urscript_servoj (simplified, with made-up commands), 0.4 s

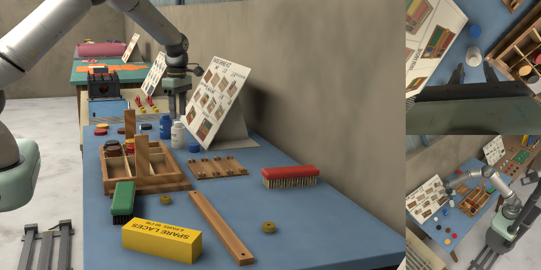R joints -10 43 26 85 -21 58 86, 568 264 118, 0 0 -100, -71 -70 0, 46. Torso joints 517. Base. Camera 286 -1065 441, 26 92 -28, 96 -27 0
servoj([-0.1658, 0.7423, 0.4593, 1.4795, -0.3675, 1.0069, 1.5074])
rq_move(149)
set_torso([0.517])
set_base([0.000, 0.000, 0.0000])

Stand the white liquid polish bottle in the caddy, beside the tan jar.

servoj([-0.1653, 0.7411, 0.4580, 1.4879, -0.3687, 0.9971, 1.5089])
